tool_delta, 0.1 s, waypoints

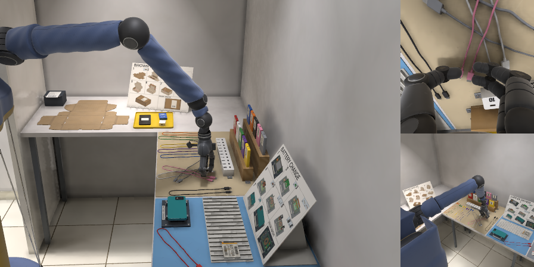R 54 982 1705, 7 100 -6, 24 4 97, 20, tips 0 -22 159, 15 20 160, -15 20 160. Base. Camera 1012, 1 42 91, 100 -3 0

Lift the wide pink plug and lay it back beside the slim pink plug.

R503491500507483515499t500500500i500500500m500500500 B500500500
